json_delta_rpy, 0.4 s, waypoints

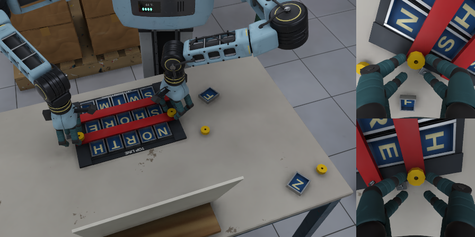R 439 -277 41, 0 0 -100, 99 13 0, 29, tips 19 -22 131, 19 23 131, -19 23 131, -19 -22 131. L 336 32 41, 0 0 -100, -69 -72 0, 29, tips 18 23 131, 19 -23 131, -19 -23 131, -19 23 131. Base. Camera 1066 32 900, -63 1 -78, 1 100 0

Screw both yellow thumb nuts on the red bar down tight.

{"right": {"position": {"x": 7.1, "y": 1.2, "z": 0.1}, "rotation": {"roll": 0.1, "pitch": 0.0, "yaw": 21.4}, "grip": 0.10, "thumb": {"thumb_x": 0.0, "thumb_y": 7.1, "thumb_z": -1.9}, "index": {"index_x": 0.0, "index_y": -9.5, "index_z": -1.9}, "middle": {"middle_x": 0.0, "middle_y": -11.0, "middle_z": -3.0}, "ring": {"ring_x": 0.0, "ring_y": 10.6, "ring_z": -3.0}}, "left": {"position": {"x": -4.3, "y": -5.3, "z": 0.1}, "rotation": {"roll": 0.1, "pitch": -0.2, "yaw": 21.0}, "grip": 0.06, "thumb": {"thumb_x": 0.0, "thumb_y": -15.6, "thumb_z": -5.0}, "index": {"index_x": 0.0, "index_y": 24.5, "index_z": -8.9}, "middle": {"middle_x": 0.0, "middle_y": 23.8, "middle_z": -9.0}, "ring": {"ring_x": 0.0, "ring_y": -24.0, "ring_z": -9.0}}, "base": {"forward": 0.0, "left": -0.2, "turn_left": 0.0}}
